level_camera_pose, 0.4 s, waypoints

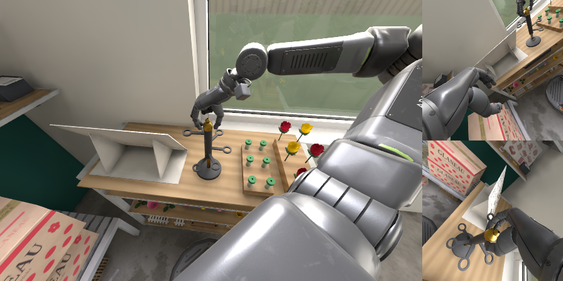R -10 307 361, 0 100 0, -99 0 14, 36, tips 14 22 124, 24 73 126, 5 73 126, -10 42 56, -22 41 51. L -430 187 9, 0 100 0, -17 0 -99, 46, tips 15 -16 124, 24 -77 126, 6 -77 125, -10 -40 66, -22 -39 60. Base. Head -35 47. Camera 589, 0 73 69, 100 0 0
R497577340500600500401500514036t500500500i500500500m500500500r500500500l500500500 L393547252500600500483500401046t500500500i500500500m500500500r500500500l500500500 B500500500 E500500

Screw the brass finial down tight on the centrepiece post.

R498577341501600500419500441037t500499500i500501500m501500500r500498508l500499505 L393547253500600500483500401046t500499501m500499501
